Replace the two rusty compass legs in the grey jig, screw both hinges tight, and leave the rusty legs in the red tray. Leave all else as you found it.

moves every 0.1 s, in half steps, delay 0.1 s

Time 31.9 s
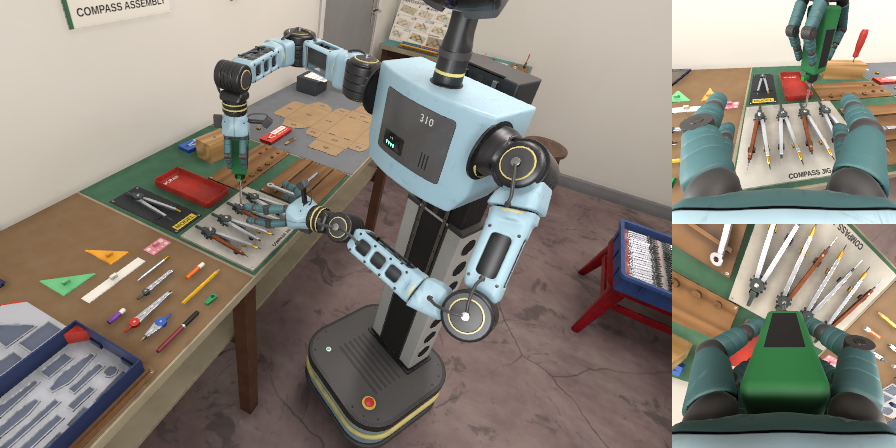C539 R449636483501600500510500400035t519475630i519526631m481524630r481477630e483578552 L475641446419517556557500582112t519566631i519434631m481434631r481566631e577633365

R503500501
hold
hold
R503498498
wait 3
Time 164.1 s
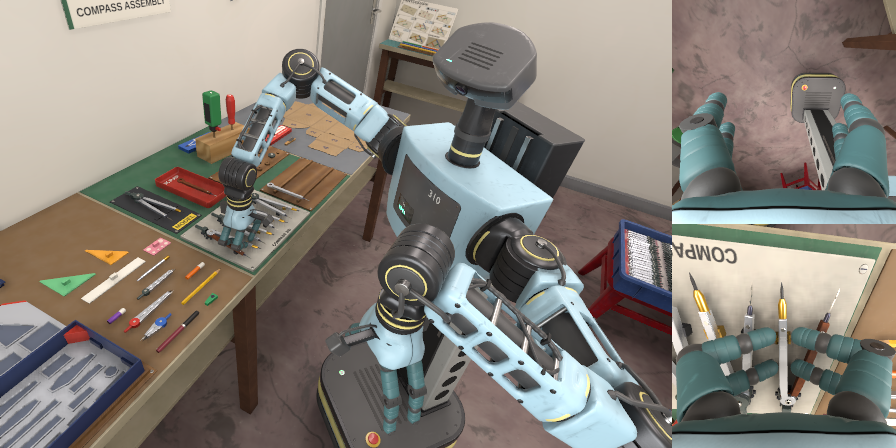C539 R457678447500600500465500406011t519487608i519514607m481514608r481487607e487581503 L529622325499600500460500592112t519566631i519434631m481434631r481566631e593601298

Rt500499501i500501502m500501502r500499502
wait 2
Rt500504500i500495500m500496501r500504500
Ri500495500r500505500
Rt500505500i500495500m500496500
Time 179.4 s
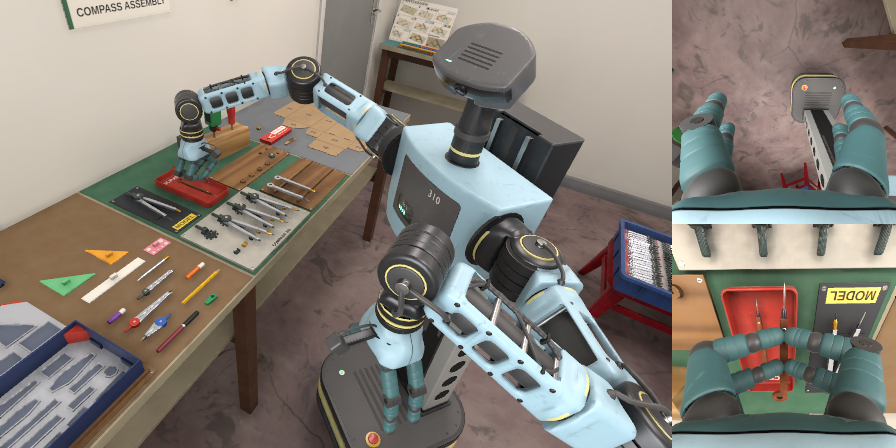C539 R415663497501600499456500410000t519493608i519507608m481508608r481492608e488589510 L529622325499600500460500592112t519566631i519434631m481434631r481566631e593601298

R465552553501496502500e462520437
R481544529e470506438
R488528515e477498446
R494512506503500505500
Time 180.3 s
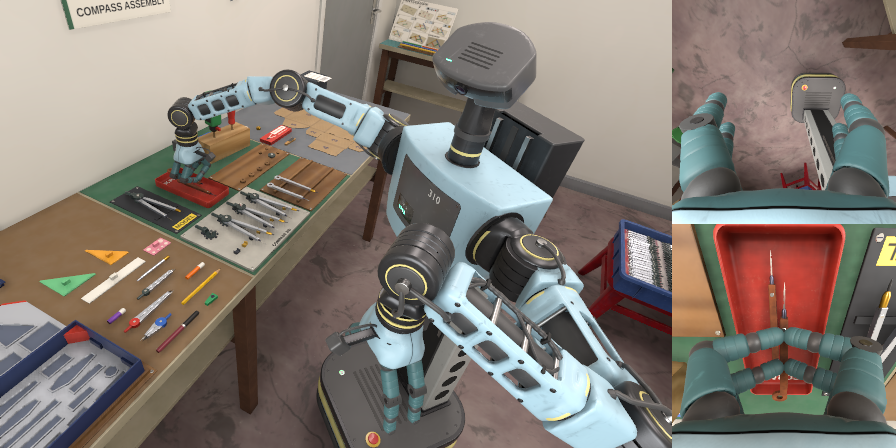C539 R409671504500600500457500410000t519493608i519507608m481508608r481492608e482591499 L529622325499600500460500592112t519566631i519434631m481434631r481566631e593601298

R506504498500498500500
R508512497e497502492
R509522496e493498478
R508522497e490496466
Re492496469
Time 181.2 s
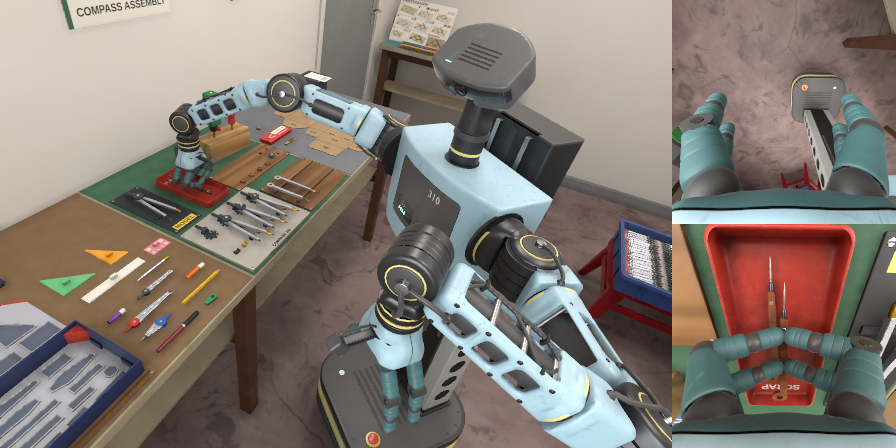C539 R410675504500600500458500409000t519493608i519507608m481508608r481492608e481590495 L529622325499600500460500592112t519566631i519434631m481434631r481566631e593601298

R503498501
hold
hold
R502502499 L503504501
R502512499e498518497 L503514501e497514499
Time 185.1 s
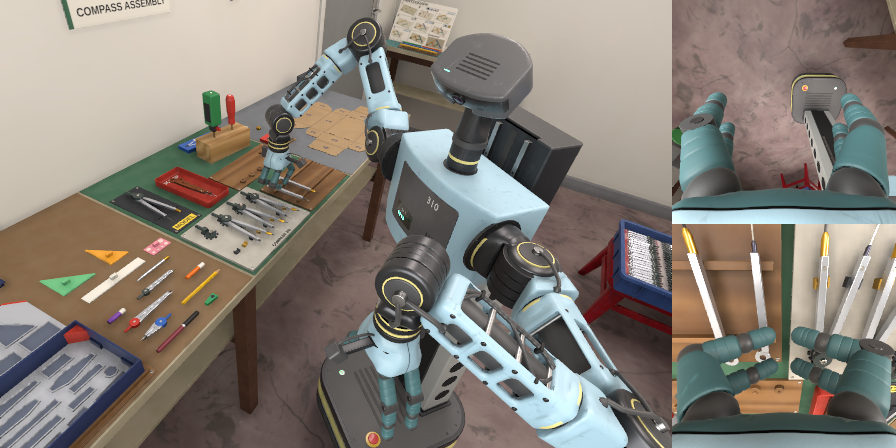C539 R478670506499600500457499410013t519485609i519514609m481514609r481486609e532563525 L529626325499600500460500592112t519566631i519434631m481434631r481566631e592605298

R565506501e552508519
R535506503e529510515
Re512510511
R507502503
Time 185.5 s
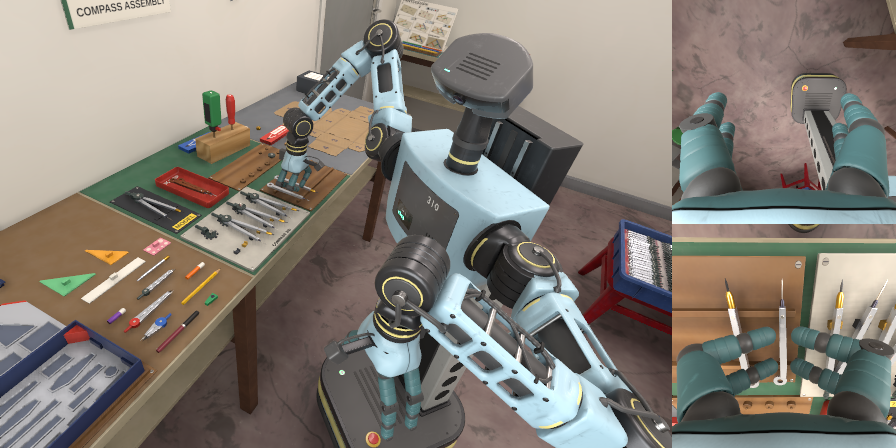C539 R486671506500600500457500410013t519485609i519514609m481514609r481486609e539564527 L529626325499600500460500592112t519566631i519434631m481434631r481566631e592605298

hold
hold
hold
R500508500
R500516500
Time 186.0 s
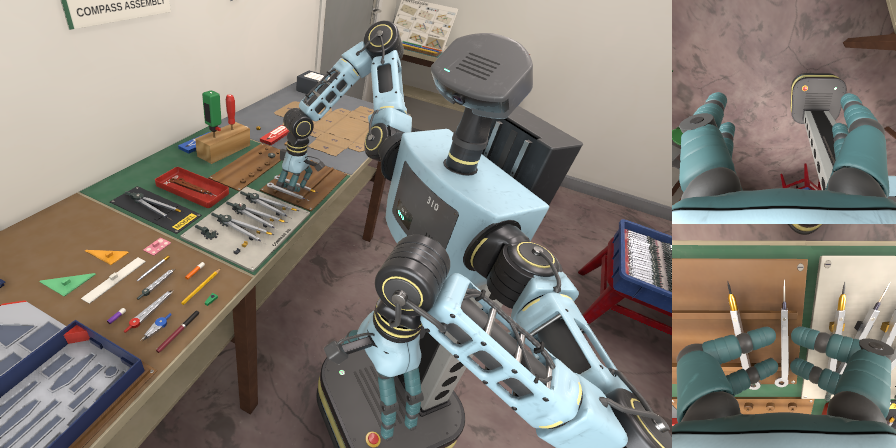C539 R487671506500600500456500410013t519485609i519514609m481514609r481486609e539564528 L529626325499600500460500592112t519566631i519434631m481434631r481566631e592605298

R500524500500498500500
R502524499
R502524499
R503520501
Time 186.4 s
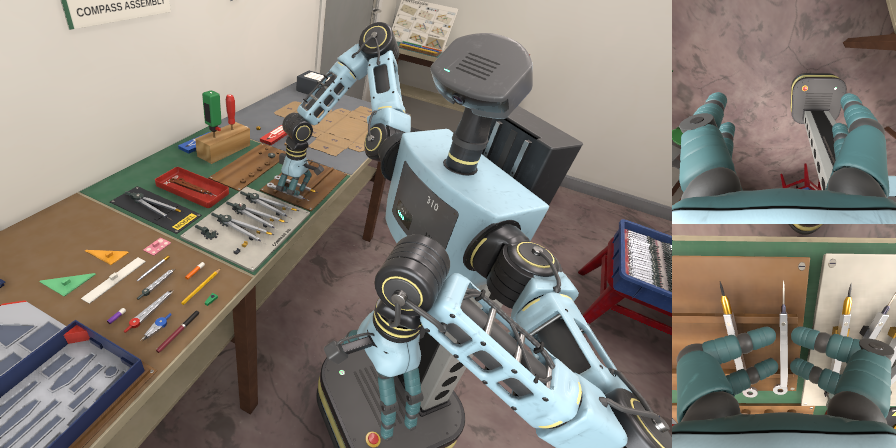C539 R486675506500600500457500410013t519485609i519514609m481514609r481486609e536566528 L529626325499600500460500592112t519566631i519434631m481434631r481566631e592605298

R503518501
R501512502
R501508502
hold
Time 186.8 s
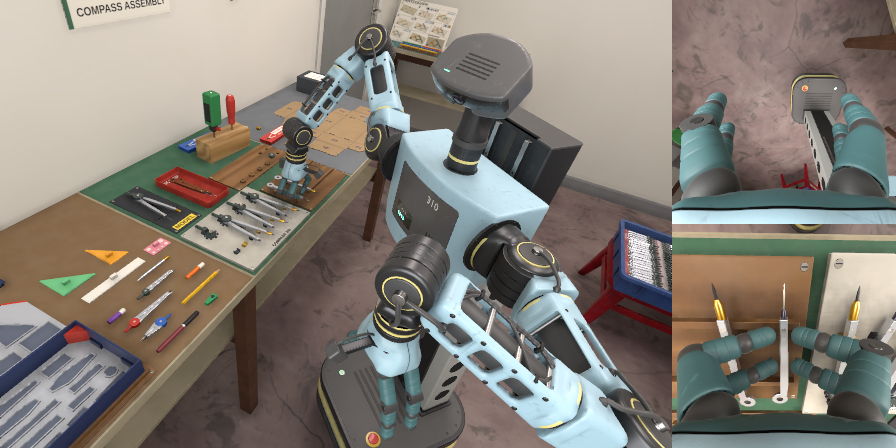C539 R486678506500600500457500410013t519485609i519514609m481514609r481486609e534567529 L529626325499600500460500592112t519566631i519434631m481434631r481566631e592605298

hold
hold
Rt500505501i500495501m500495500r500505500
hold
Rt500505500i500495500m500495500r500505500
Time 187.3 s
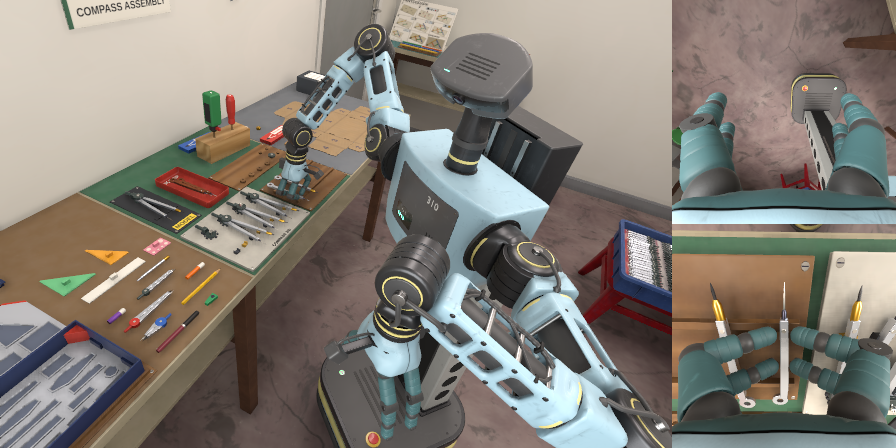C539 R486678506500600500457500410006t519489610i519511609m481511609r481489610e534567529 L529626325499600500460500592112t519566631i519434631m481434631r481566631e592605298

Rt500506500i500495500m500500499r500501500
Rt500501498i500498498m500498498r500502498
Rt500502497i500496496m500495496r500505496
Rt500503496i500493494m500492495r500507494
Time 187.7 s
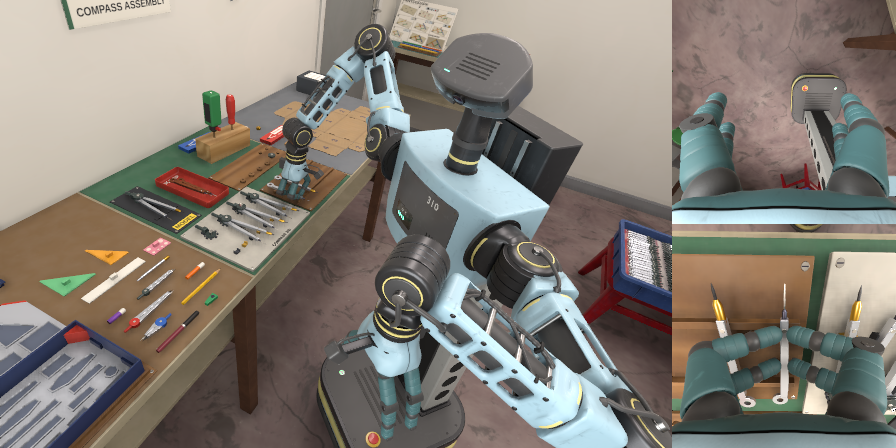C539 R486678506500600500457500410003t519491609i519510609m481510609r481490609e534567529 L529626325499600500460500592112t519566631i519434631m481434631r481566631e592605298

Ri500494495m500493496r500507495
Rt500501500i500498499m500497499r500503499
hold
hold
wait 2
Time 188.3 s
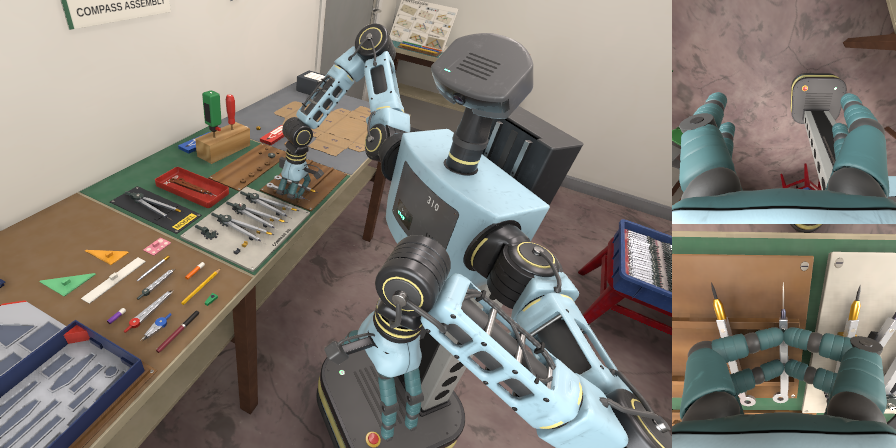C539 R486677506500600500457500410000t519492608i519507607m481508608r481492608e534567529 L529626325499600500460500592112t519566631i519434631m481434631r481566631e592605298

R503502501
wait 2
R503500501
R503498501
R502494499
R502488499t500501499i500498499m500498498r500502498
R503482501t500502499i500497499m500496498r500504498
R503476501t500503499i500496498m500496497r500505497
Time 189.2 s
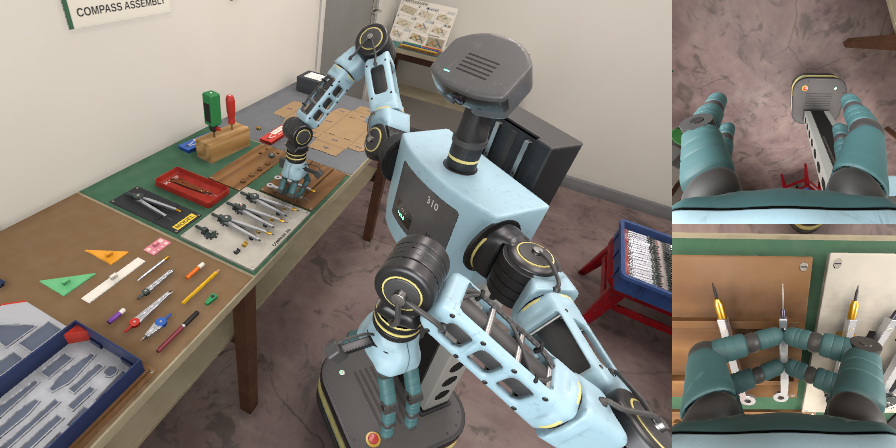C539 R486676505500600500457500410000t519492608i519507607m481508608r481492608e535566529 L529626325499600500460500592112t519566631i519434631m481434631r481566631e592605298

R503474501m500495497
R500474500t500503498
R501476502i500495497e521500503
R500484500
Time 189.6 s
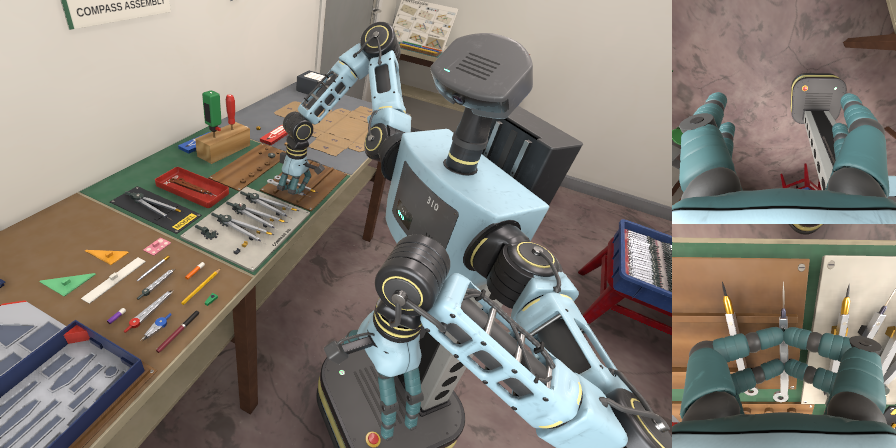C539 R486672506500600500457500410000t519493608i519507608m481508608r481492608e538565528 L529626325499600500460500592112t519566631i519434631m481434631r481566631e592605298

hold
hold
hold
hold
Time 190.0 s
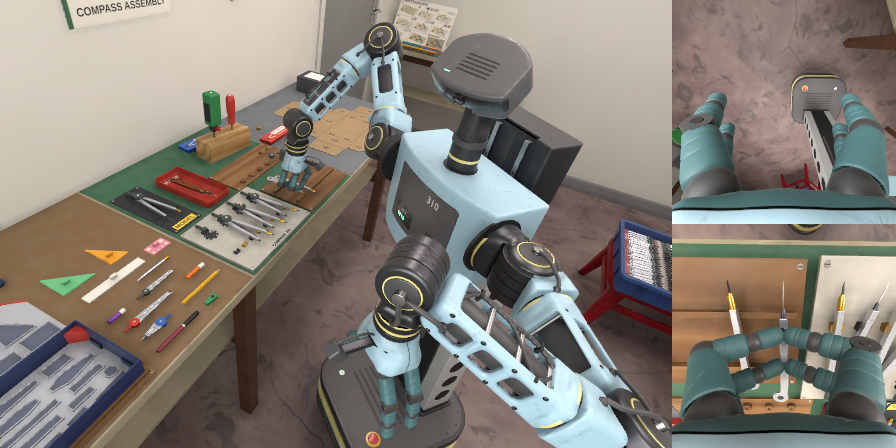C539 R486671506500600500457500410000t519492608i519507608m481508608r481492608e539566529 L529626325499600500460500592112t519566631i519434631m481434631r481566631e592605298

R496498491500502500500
R488496474
R475494447500504500500i500496497m500496497
R461492421500506500500t500502498r500504497
R445494388498506501500
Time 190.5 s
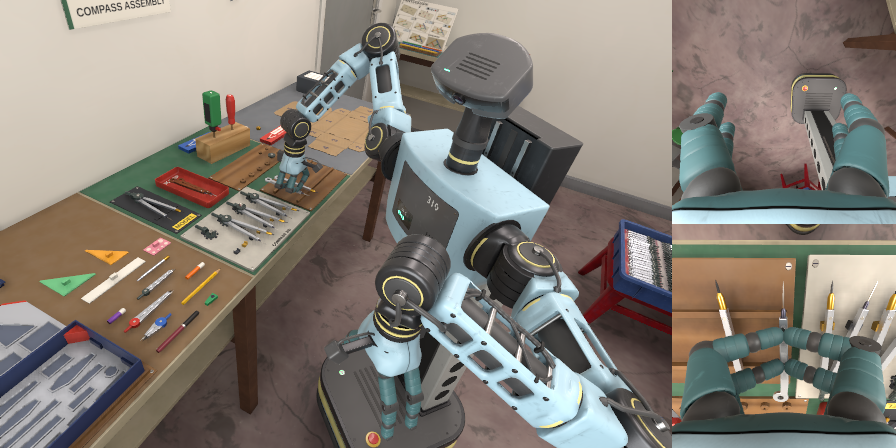C539 R484670500501600500456500410000t519492608i519507608m481508608r481492608e534568529 L529626325499600500460500592112t519566631i519434631m481434631r481566631e592605298

R434494369498506501500e387564506
R430496362499506503500i500497498m500496498
R433498367499508503500e377586486
R432498372498510504500e380550451
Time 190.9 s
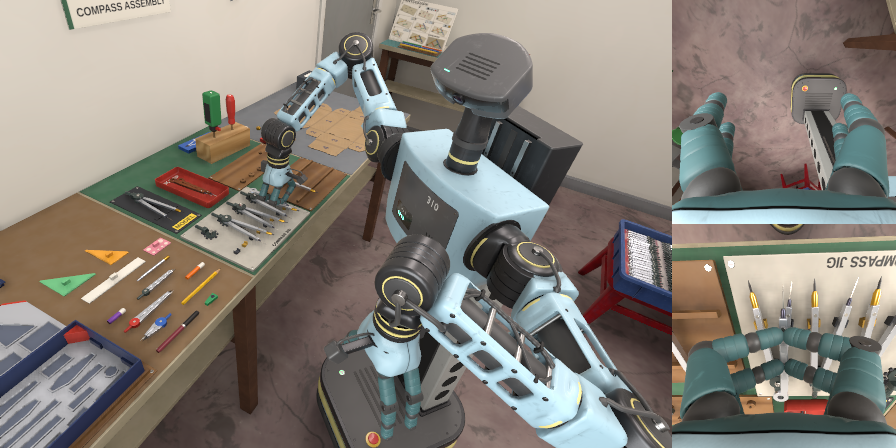C539 R473669479501600501453501412000t519492608i519507608m481508608r481492608e514580529 L529626325499600500460500592112t519566631i519434631m481434631r481566631e592605298

R428498366497510502500e381498403
R429498356497508502500
R431500352496506500500
R442504366496504500500
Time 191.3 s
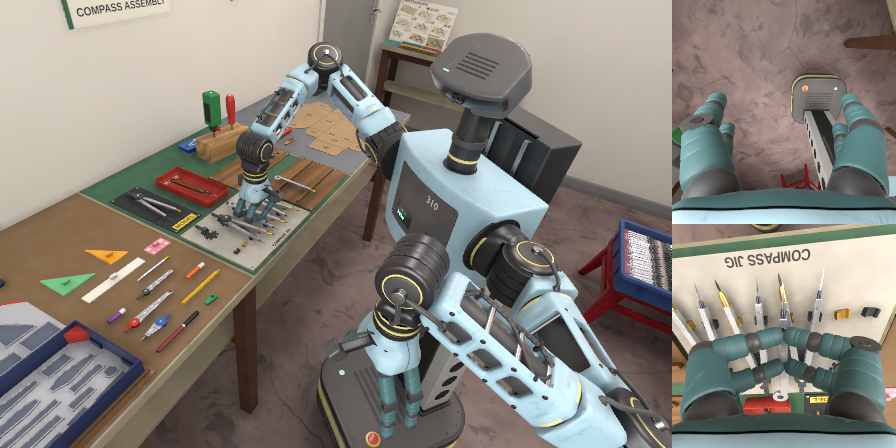C539 R461669457500600502448502415000t519492608i519507608m481508609r481492608e495577510 L529626325499600500460500592112t519566631i519434631m481434631r481566631e592605298

R453506394496504500500
R469508430
R482508461497502502500
R494506483
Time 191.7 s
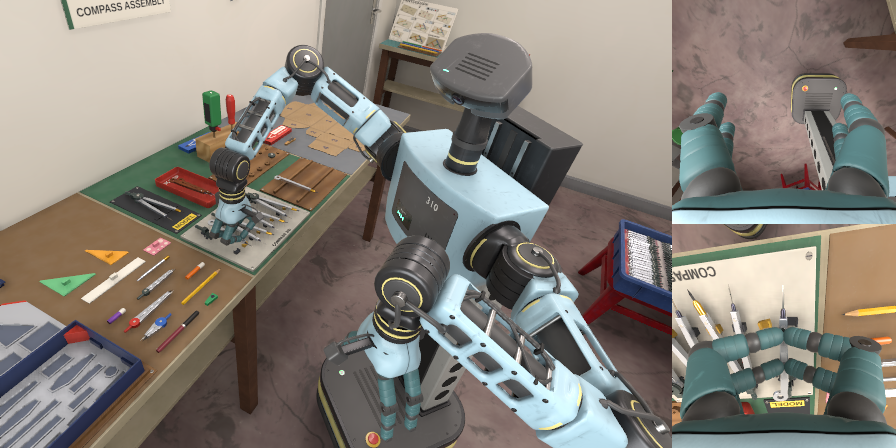C539 R453670440501600501446501416000t519492608i519507608m481508609r481492608e487578496 L529626325499600500460500592112t519566631i519434631m481434631r481566631e593605298

hold
hold
hold
R503504505
R505508508500498500500
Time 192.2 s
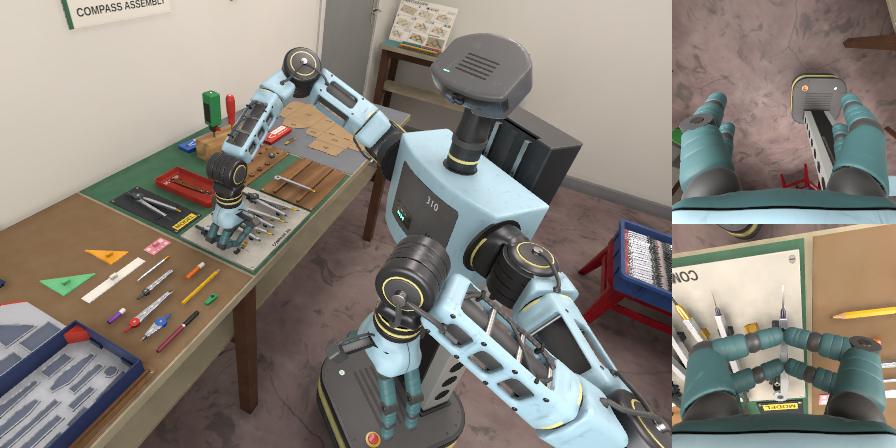C539 R452671439500600500446500416000t519492608i519507608m481508609r481492608e487578496 L529626325499600500460500592112t519566631i519434631m481434631r481566631e593605298

R506514510
R505514508500498500500
R505514504
R504510502
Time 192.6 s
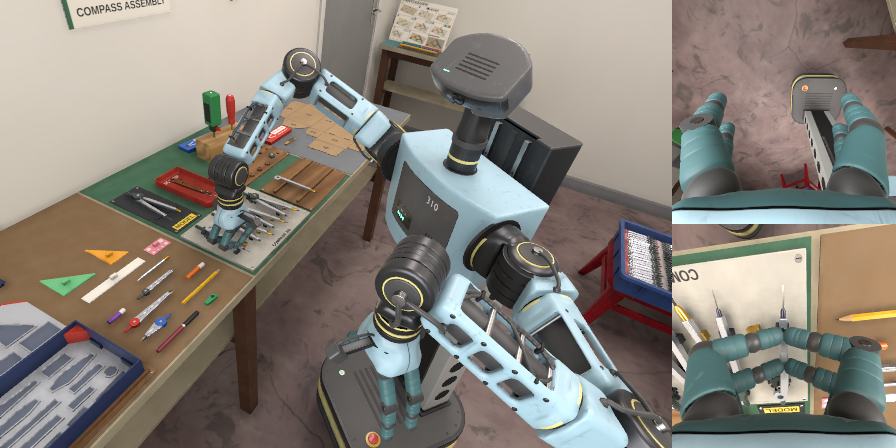C539 R453673440500600500446500416000t519492608i519507608m481508609r481492608e487579496 L529626325499600500460500592112t519566631i519434631m481434631r481566631e593605298

R503506501
hold
hold
hold
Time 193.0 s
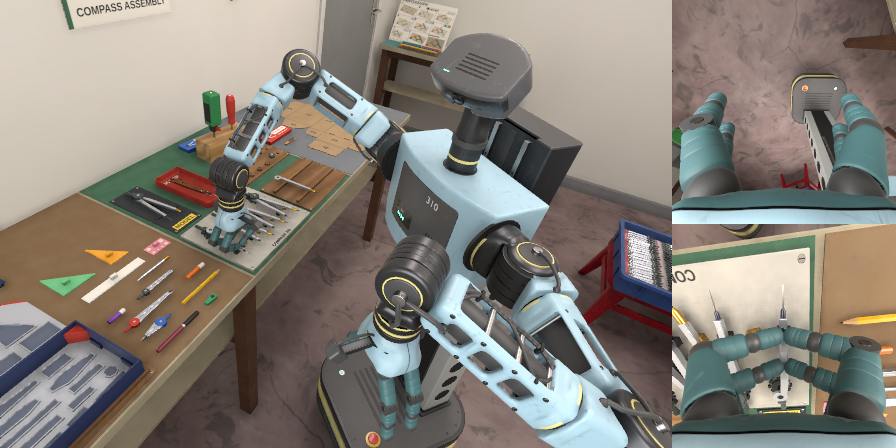C539 R453674440500600500447500415000t519492608i519507608m481508609r481492608e487579496 L529626325499600500460500592112t519566631i519434631m481434631r481566631e593605298

R501500502
R501502502
R501506502
R501508502
R501510502t500501499m500496496
R501512502
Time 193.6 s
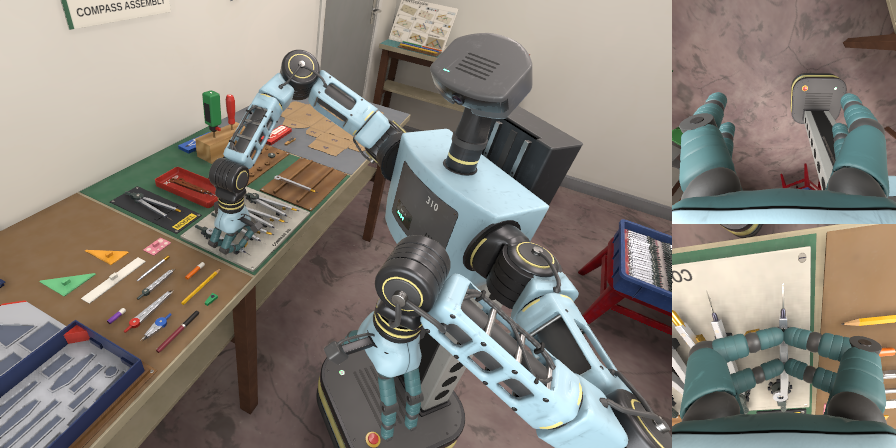C539 R453676440500600500447500415000t519492608i519507608m481508609r481492608e486580496 L529626325499600500460500592112t519566631i519434631m481434631r481566631e593605298

R501512502
R501510502r500504498
R503506501t500502500
R503504501
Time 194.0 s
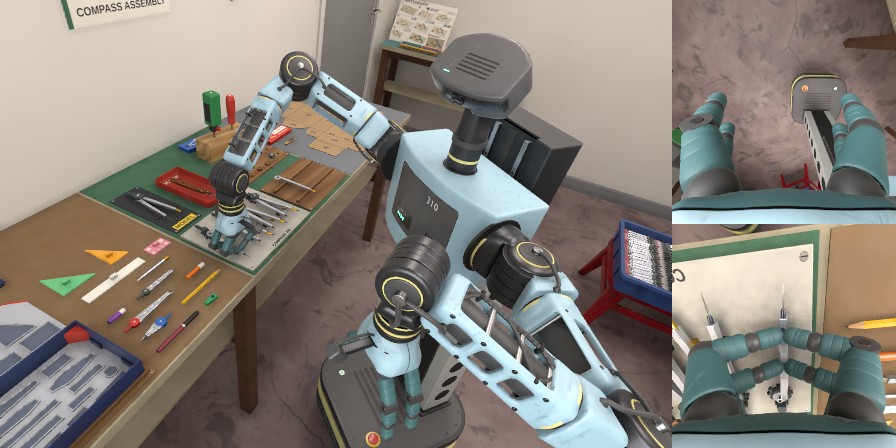C539 R453678440500600500446500416000t519492608i519507608m481508608r481492609e486580495 L529626325499600500460500592112t519566631i519434631m481434631r481566631e593605298

hold
Ri500497497m500496497
hold
hold
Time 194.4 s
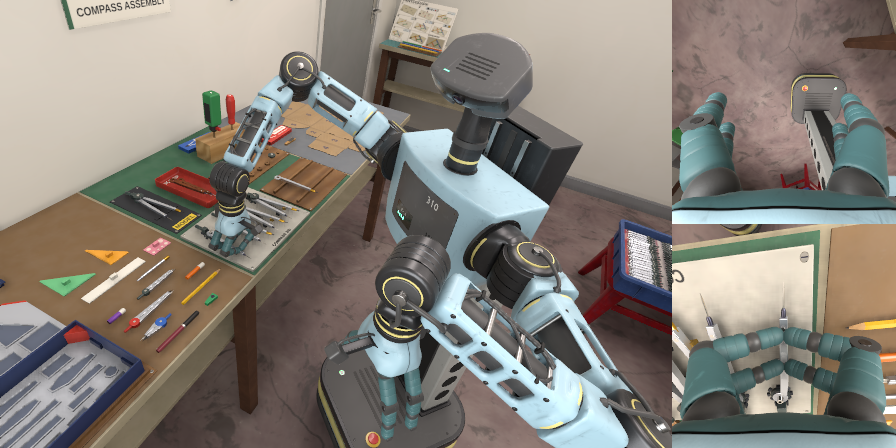C539 R453678440500600500447500415000t519493609i519507608m481508608r481492609e486580495 L529626325499600500460500592112t519566631i519434631m481434631r481566631e593605298

Rt500501500i500498499m500498499r500502499
Rt500499500i500499500m500499500r500499500
Rt500498500i500502500m500502500r500498500
Rt500495500i500505500m500505500r500495500
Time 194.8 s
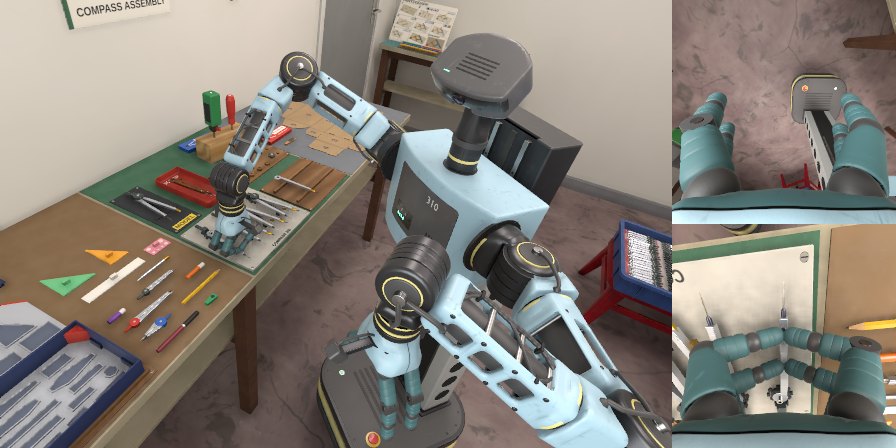C539 R453678440500600500447500415000t519492608i519507608m481508608r481492608e486580495 L529626325499600500460500592112t519566631i519434631m481434631r481566631e593605298

Rt500493500i500506500m500507500r500494500
Ri500505501r500494501
Rt500497501m500503501r500497501
Ri500502501
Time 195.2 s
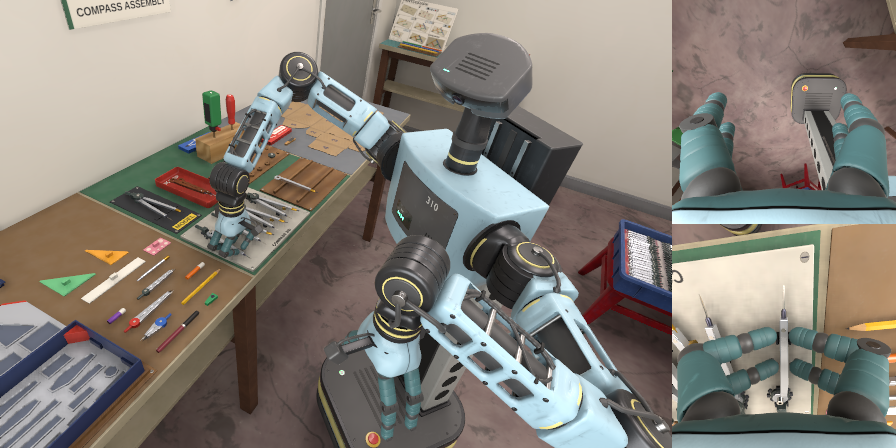C539 R453678440500600500447500415012t519485609i519513609m481514609r481486609e486580495 L529626325499600500460500592112t519566631i519434631m481434631r481566631e593605298

R501496502
R501492502
R503482505
R508472512
R515464531500498500500
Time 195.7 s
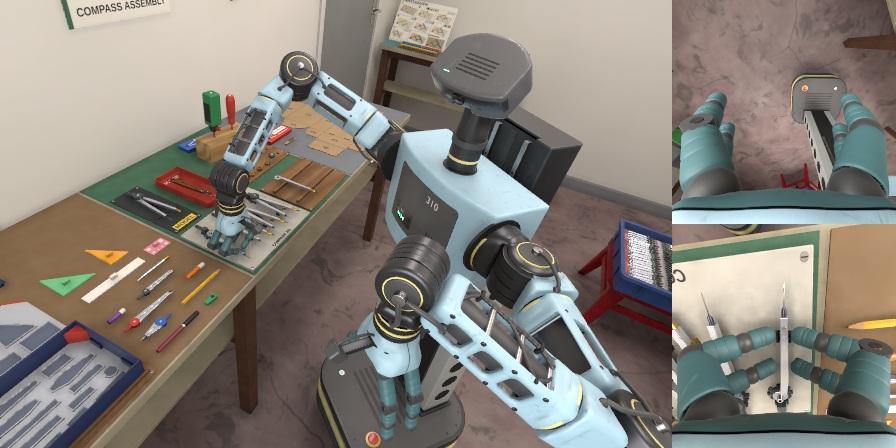C539 R453676440500600500447500415013t519485609i519514609m481514609r481485609e486579496 L529626325499600500460500592112t519566631i519434631m481434631r481566631e593605298

R530462557
R543466589
R560476619500496500500 L502498503
R567486633e592532636
